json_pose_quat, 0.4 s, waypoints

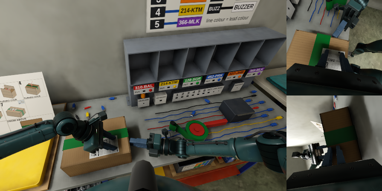R 413 44 84, 19 98 -8, -1 -8 -100, 14. L 391 124 121, 12 -56 -82, -98 -21 0, 36. Base. Head 0 44. Camera 111 0 658, 72 0 -69, 0 -100 0
{"right": {"position": [0.413, 0.044, 0.084], "rotation": [0.676, -0.731, 0.068, -0.064], "gripper": 0.014}, "left": {"position": [0.391, 0.124, 0.121], "rotation": [0.191, 0.741, -0.600, 0.233], "gripper": 0.036}, "base": [0.000, 0.000, 0.000], "head": [-0.001, 0.769]}

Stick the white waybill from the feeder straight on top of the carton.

{"right": {"position": [0.412, 0.047, 0.084], "rotation": [0.677, -0.731, 0.067, -0.063]}, "left": {"position": [0.397, 0.096, 0.118], "rotation": [0.192, 0.741, -0.599, 0.237]}}
